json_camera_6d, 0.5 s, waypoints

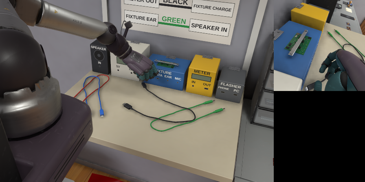R 34 -57 1044, 14 59 80, 89 27 -36, 9, tips 17 30 106, 17 65 108, 6 43 74, -10 40 65, -21 39 59. Base. Camera 579, 1 -83 -55
{"arm": {"position": [0.034, -0.057, 1.044], "rotation": [0.426, -0.762, 0.487, 0.893, 0.269, -0.360], "gripper": 0.009, "thumb": [0.017, 0.030, 0.106], "index": [0.017, 0.065, 0.108], "middle": [0.006, 0.043, 0.074], "ring": [-0.010, 0.040, 0.065], "little": [-0.021, 0.039, 0.059]}, "base": [0.000, 0.000, 0.000]}

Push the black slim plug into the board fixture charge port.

{"arm": {"position": [0.029, -0.058, 1.025], "rotation": [0.383, -0.773, 0.506, 0.913, 0.233, -0.334], "gripper": 0.009, "thumb": [0.017, 0.029, 0.106], "index": [0.018, 0.065, 0.108], "middle": [0.006, 0.043, 0.073], "ring": [-0.010, 0.040, 0.065], "little": [-0.021, 0.039, 0.058]}, "base": [0.000, 0.000, 0.000]}
